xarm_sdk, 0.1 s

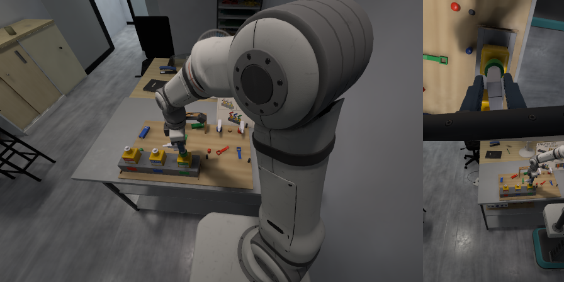R 375 317 973, 0 1 -100, -97 -23 0, 28. Base. Camera -1 158 1489, 62 7 -78, 11 -99 0
arm.set_servo_cartesian([374.9, 316.9, 973.5, -179.9, 0.4, -76.6])
arm.set_gripper_position(218)
base.move(0.0, 0.0, 0.0)

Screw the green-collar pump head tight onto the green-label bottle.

arm.set_servo_cartesian([379.0, 298.3, 979.2, -179.9, 0.4, -76.5])
base.move(-0.1, 0.0, 0.0)
